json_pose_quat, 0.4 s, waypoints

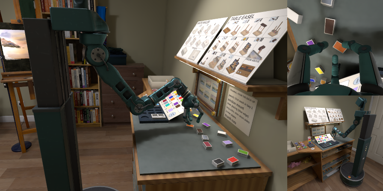R 610 67 882, 20 -12 -97, -83 50 -24, 42, tips 0 -29 153, 25 15 153, -25 14 152. Base. Camera 186 -849 1361, 13 94 -32, 99 -13 3
{"arm": {"position": [0.610, 0.067, 0.882], "rotation": [0.058, -0.490, 0.863, -0.104], "gripper": 0.042, "thumb": [0.000, -0.029, 0.153], "index": [0.025, 0.015, 0.153], "middle": [-0.025, 0.014, 0.152]}, "base": [0.000, 0.000, 0.000]}

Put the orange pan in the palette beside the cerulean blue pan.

{"arm": {"position": [0.610, 0.067, 0.853], "rotation": [0.062, -0.490, 0.863, -0.107], "thumb": [0.000, -0.030, 0.153], "index": [0.026, 0.015, 0.153]}}
